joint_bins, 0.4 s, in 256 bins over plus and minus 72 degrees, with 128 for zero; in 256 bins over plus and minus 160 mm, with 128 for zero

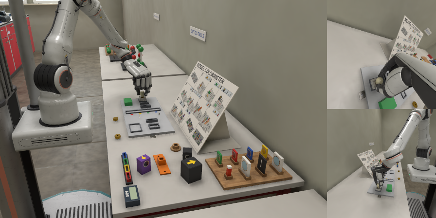R joints -55 24 111 -63 71 107, 459 330 64, 0 0 -100, 71 -70 0, 9, tips 18 44 177, 25 87 178, 9 63 99, -14 59 88, -31 58 79. Torso joints 471. Base. Camera 248 -1117 592, 21 89 -40, 97 -23 -1

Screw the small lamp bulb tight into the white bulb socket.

128 128 128 128 128 128 30 127 117 129 127 139 130 128 128 128 128 128 128 128 128 128 128 128 128 128
